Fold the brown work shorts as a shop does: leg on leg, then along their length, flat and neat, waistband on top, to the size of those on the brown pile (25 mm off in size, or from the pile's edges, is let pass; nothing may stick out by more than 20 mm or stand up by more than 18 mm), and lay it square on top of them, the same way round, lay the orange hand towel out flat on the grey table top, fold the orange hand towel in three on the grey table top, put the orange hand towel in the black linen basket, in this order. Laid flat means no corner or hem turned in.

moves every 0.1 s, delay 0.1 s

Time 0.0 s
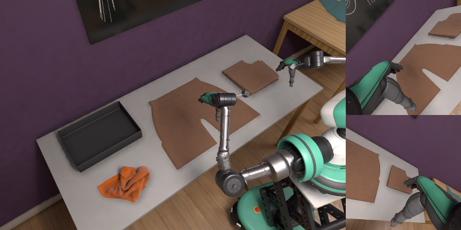C553 R641739490501600500468500595096t515488623i521606624m504606625r487607622l472604602e731712477 L544738437500600500532500405096t515512623i521394624m504394625r487393622l472396602e555748352

hold
B501500503
B503502510
L500500500 B507504520
B510506530
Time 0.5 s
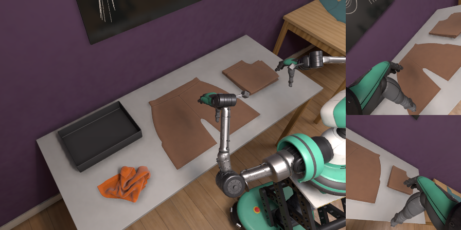C553 R638739489501600500466500594096t515488623i521606624m504606625r487607622l472604602e730712478 L543738435499600500534500406096t515512623i521394624m504394625r487393622l472396602e555748351

B514507540
B516509549
B519511558
B521513565
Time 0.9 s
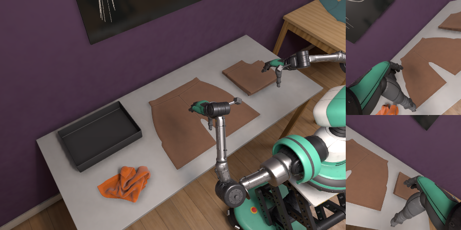C553 R617739487501600500453500588096t515488623i521606624m504606625r487607622l472604602e708712490 L530738419500600500547500412096t515512623i521394624m504394625r487393622l472396602e554748338

B524514571
B525515576
B526516580
B527516583
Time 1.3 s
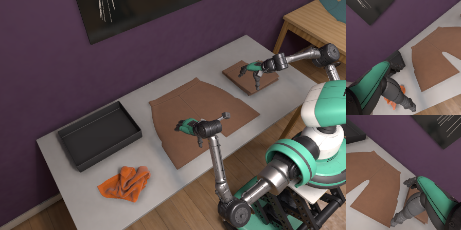C553 R589739480501600500437501578096t515488623i521606624m504606625r487607622l472604602e683712498 L517739397500600500563500422096t515512623i521394624m504394625r487393622l472396602e555748324

B527516584
B527517585
B527517583
B526516581
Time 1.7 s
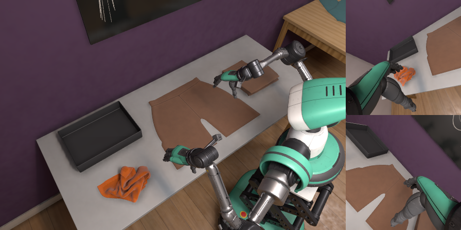C553 R554739460501600500419501558096t515488623i521606624m504606625r487607622l472604602e634712503 L506738361500600500582500442096t515512623i521394624m504394625r487393622l472396602e564748298

B525515576
B523514571
B521512565
B519511558
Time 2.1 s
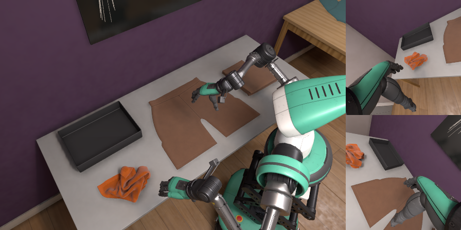C553 R533739441501600501409501542096t515488623i521606624m504606625r487607622l472604602e608712499 L504739335500600500591500458096t515512623i521394624m504394625r487393622l472396602e572748286

B517509550
B514508540
B510506531
B507504521
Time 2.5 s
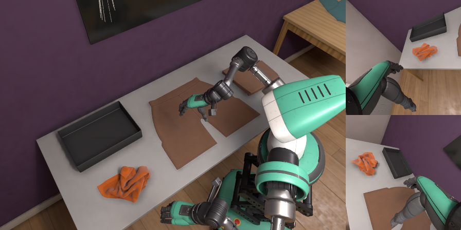C553 R519739424501600501404501528096t515488623i521606624m504606625r487607622l472604602e581712491 L506739314500600500596500472096t515512623i521394624m504394625r487393622l472396602e582748274

B503501511
hold
hold
hold
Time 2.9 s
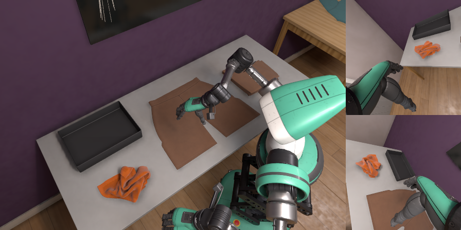C553 R518739421501600501404500526096t515488623i521606624m504606625r487607622l472604602e579712489 L508739312500600500596500474096t515512623i521394624m504394625r487393622l472396602e583748273

hold
hold
hold
hold
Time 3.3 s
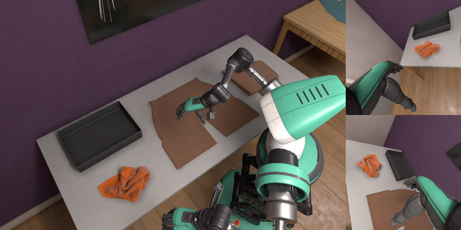C553 R518739421501600501404500526096t515488623i521606624m504606625r487607622l472604602e579712490 L507739312500600500596500474096t515512623i521394624m504394625r487393622l472396602e583748273

hold
R500500499499500500500
R500503496496500498500
R500506490492499496500
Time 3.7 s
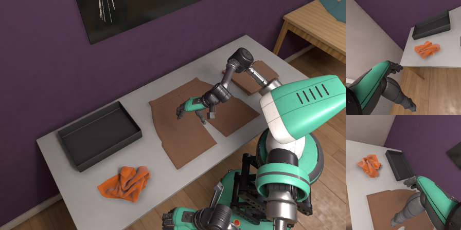C553 R518739421501600500404501526096t515488623i521606624m504606625r487607622l472604602e579712490 L508739312500600500596500474096t515512623i521394624m504394625r487393622l472396602e583748273

R500509484486499494500
R500512477480499492500e494514502
R501512471475500489500e494518504
R501510466469502486500e493522504
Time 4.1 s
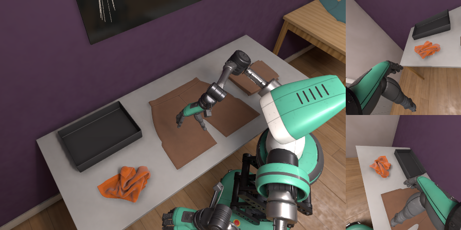C553 R518744413511597478404516523096t515488623i521606624m504606625r487607622l472604602e577716490 L508739312500600500596500474096t515512623i521394624m504394625r487393622l472396602e583748273

R501506462463504483500e493526505
R499498461458506479500e493533506
R496489463454509475500e493538505
R489480469449513471500e495541505
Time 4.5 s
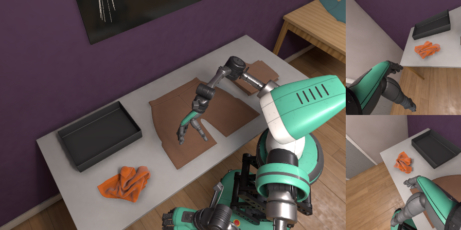C553 R519744395529566431414550511096t515488623i521606624m504606625r487607622l472604602e574726492 L508738312500600500596500474096t515512623i521394624m504394625r487393622l472396602e583748273

R479471479446517467500e498543505
R465466495443520462500e500547504
R450468515441523457500e503550504
R434478539439526453500e508552504
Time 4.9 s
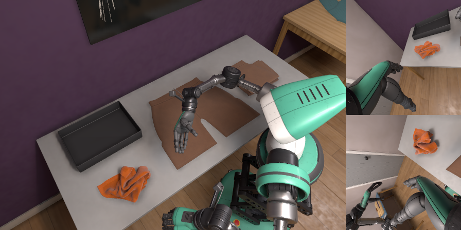C553 R508729387519484403447581476096t515488623i521606624m504606625r487607622l472604602e572744493 L508739312500600500596500474096t515512623i521394624m504394625r487393622l472396602e583748273

R421495564438529449500e512553502
R413523587438531445500e517554500
R414555605437533443500e520552499
R424580615439534445500e520544499
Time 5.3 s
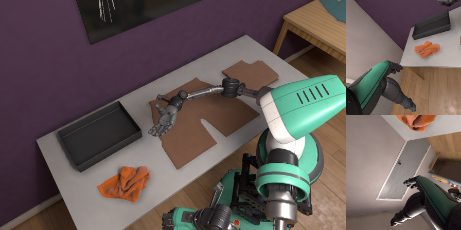C553 R473729417448428455482561423096t515488623i521606624m504606625r487607622l472604602e576765494 L508738312500600500596500474096t515512623i521394624m504394625r487393622l472396602e583748273

R440585612446534451500
R457571599456533459500
R471550582465530465500e498495501
R481535568471527469500e493485501
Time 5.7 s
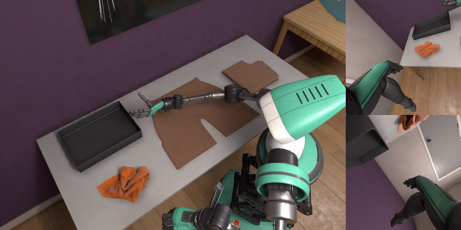C553 R449762463409473532463513408096t515488623i521606624m504606625r487607622l472604602e582777494 L507739312500600500596500474096t515512623i521394624m504394625r487393622l472396602e583748273

R490529556475523470500e490481501
R498527546477520471500e490480502
R506527539476518471500e492480502
R514525535473517472500e494481503
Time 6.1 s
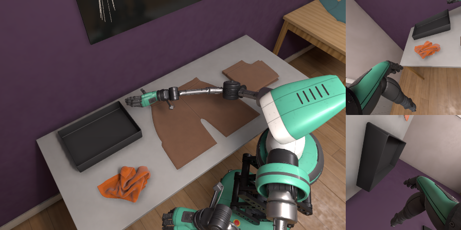C553 R446777487424526560439503421096t515488623i521606624m504606625r487607622l472604602e579770494 L508739312500600500596500474096t515512623i521394624m504394625r487393622l472396602e583748273

R523522533468519473500e497483504
R530519531463521475500e500487506
R533514528461524478500e503490507
R533511524462524481500e504493507
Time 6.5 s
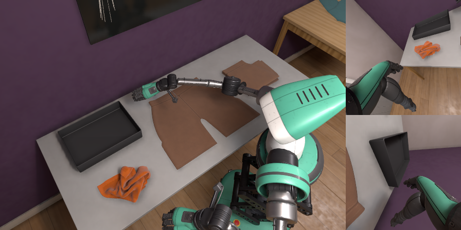C553 R460789501465581548416496446096t515488623i521606624m504606625r487607622l472604602e578762497 L508739312500600500596500474096t515512623i521394624m504394625r487393622l472396602e583749273

R531507518465523484500e505495507
R527503514471520487500
R522501510476517489500
R518499507481513491500
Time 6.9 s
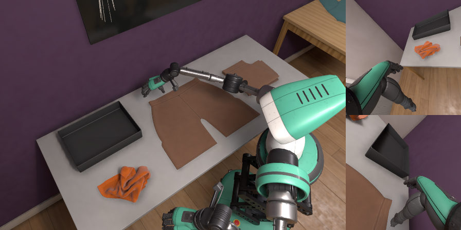C553 R472792506493599514403496476096t515488623i521606624m504606625r487607622l472604602e580761500 L508738312500600500596500474096t515512623i521394624m504394625r487393622l472396602e583748273

R513498505486510494500
R508499503492506496500
R504500501496503498500
hold
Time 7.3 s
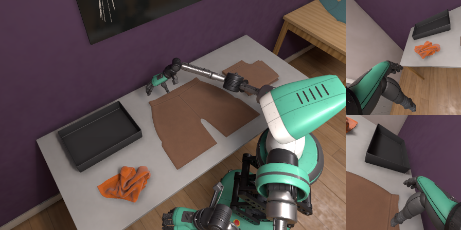C553 R476792507500600500401500486096t515488623i521606624m504606625r487607622l472604602e581761501 L508739312500600500596500474096t515512623i521394624m504394625r487393622l472396602e583748273

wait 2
R500499500
L500502499
L500505498501501499500
L500510497502502497500
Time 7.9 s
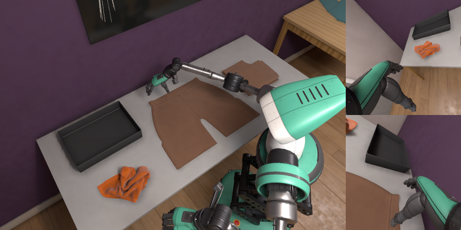C553 R476792507500600500401500487096t515488623i521606624m504606625r487607622l472604602e581761501 L507739312500600500596500474096t515512623i521394624m504394625r487393622l472396602e584749273

L500514496503503496500
L500518496504504496500e499514502
L500521496505505495500e498519503
L499525498506506494500e499520503
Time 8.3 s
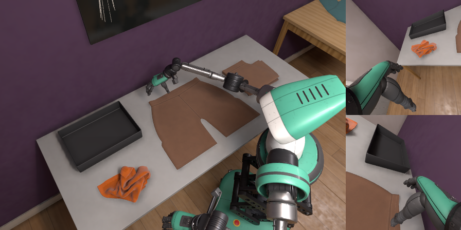C553 R476792507500600500401500487096t515488623i521606624m504606625r487607622l472604602e581761501 L508745310506600504595496469096t515512623i521394624m504394625r487393622l472396602e584754274

L498529501507508494500e499520504
L498533505508510494500e497523506
L497534511509513494500e494525508
L496536517510515495500e491526511
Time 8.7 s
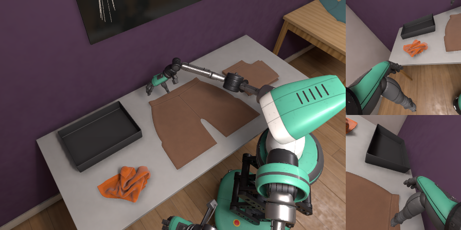C553 R476791507500600500401500487096t515488623i521606624m504606625r487607622l472604602e581761501 L507756311514598512591492459096t515512623i521394624m504394625r487393622l472396602e583761275

L494536523510517496500e487528514
L493534530510520497500e484526516
L492533537509523499500e480524518
L491530543509525501500e478522521
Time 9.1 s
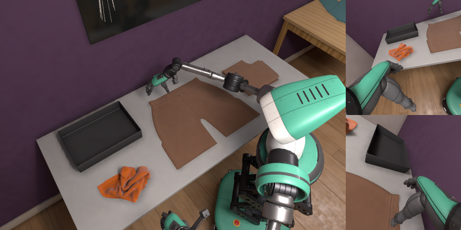C553 R476792507500600500401500487096t515488623i521606624m504606625r487607622l472604602e581761501 L505773322526594521574494433096t515512623i521394624m504394625r487393622l472396602e576774283

L491527549509526503500e475520524
L492523555509528505500
L494520559508529507500
L496516561507529508500e470507528
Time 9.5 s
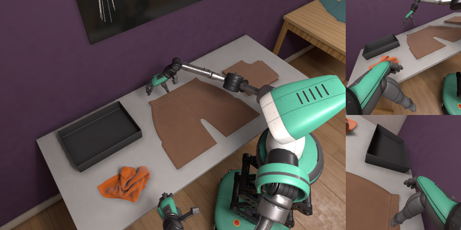C553 R476791507500600500401500487096t515488623i521606624m504606625r487607622l472604602e581761501 L502782340530593522548505412096t515512623i521394624m504394625r487393622l472396602e568779290

L498512563506529509500e470502528
L501508562505529510500e469497529
L504506561504529510500e470494531
L506504557503529510500e472491530
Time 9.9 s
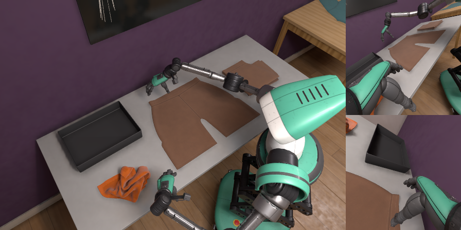C553 R476792507500600500401500487096t515488623i521606624m504606625r487607622l472604602e581761501 L501788365528595517506516401096t515512623i521394624m504394625r487393622l472396602e555781302

L507503553502527510500e474488529
L508502548502525510500e477486527
L508501543501524510500e479483525
L509502537500522510500e482482523
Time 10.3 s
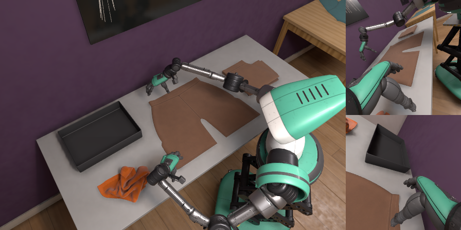C553 R476792507500600500401500487096t515488623i521606624m504606625r487607622l472604602e581761501 L503790389518598509461516409096t515512623i521394624m504394625r487393622l472396602e541774318

L508502532499520509500e484483521
L507501526499518509500e487483519
L506502521498515508500e489485517
L504500517498512506500e492485514
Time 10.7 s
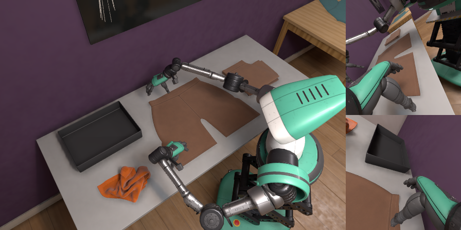C553 R476792507500600500401500487096t515488623i521606624m504606625r487607622l472604602e581761501 L506791401509600504438509422096t515512623i521394624m504394625r487393622l472396602e537769324

L503501512498510505500e493488511
L502500509499508504500e495490508
L502501506499505503500e497494505
hold
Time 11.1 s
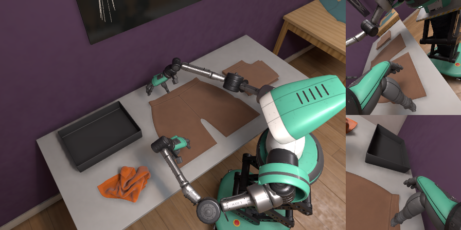C553 R476792507500600500401500487096t515488623i521606624m504606625r487607622l472604602e581761501 L507792407501600500425501433096t515512623i521394624m504394625r487393622l472396602e533763330

L501499501500501501500
L500499500
hold
hold
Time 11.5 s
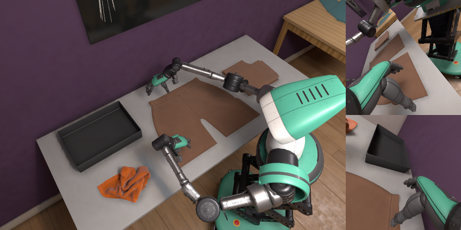C553 R476791507500600500401500487096t515488623i521606624m504606625r487607622l472604602e581761501 L507792407500600500424500435096t515512623i521394624m504394625r487393622l472396602e533763330

R499502500t500503501i500497501m500497500r500497500l500498501 L501502500t500497501i500503501m500503500r500503500l500502501
R498505501500499500500t500508501i500492501m500491500r500491500l500494503 L501505501t500492501i500508501m500509500r500509500l500506503
R496508501t500512501i500489501m500488500r500488500l500492504 L501508501500501500500t500488501i500511501m500512500r500512500l500508504
R496509501500498500500t500512500i500488500m500488500r500488500 L500510501t500488500i500512500m500512500r500512500
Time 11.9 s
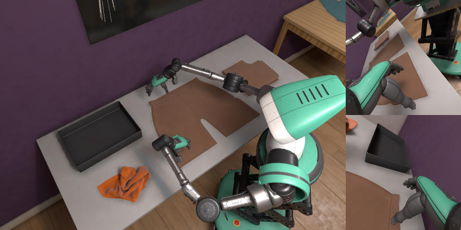C553 R476793507500600500401500486091t515494624i521599626m504600625r488600622l472600604e580761500 L507793407500600500424500435091t515506624i521401626m504400625r488399622l472400604e533763330

R496510501t500511500i500489500m500488500r500488500l500495502 L500511501t500489500i500511500m500512500r500512500l500505502
R496511502500498500500t500512500i500489500m500488500r500488500l501493503 L501511501t500488500i500511500m500512500r500512500l501507503
R496512501t500503500i500494500m500492500r500493500l501491503 L502512501500501500500t500497500i500506500m500507500r500507500l501510503
R496512501500498500500t500513500i500495500m500498500r500496500l500491502 L501513501t500487500i500505500m500502500r500505500l500510502
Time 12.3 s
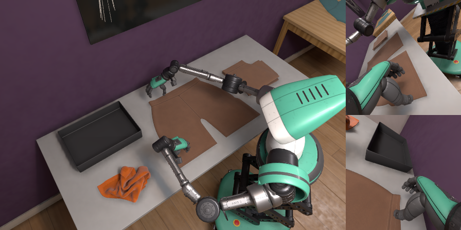C553 R474798508500600500401500483062t515508624i521585626m504585625r488585622l472592608e578761498 L507798408500600500424500435061t515492624i521415626m504415625r488415622l472408608e534765330

R496513501t500501500i500499500m500498500r500498500l500497501 L501513501t500499500i500501500m500502500r500502500l500503500
R496513501501498501500t500504500i500496500m500496500r500496500l500496500 L501513501500501500500t500496500i500504500m500504500r500504500l500504500
R498513501501498500500t500509499i500494500l500496500 L501514501t500491499i500506500l500503500
R498513501500498500500t502526495i500486498m500493498 L500514501500501500500t502474495i500514498m500507499r500502500
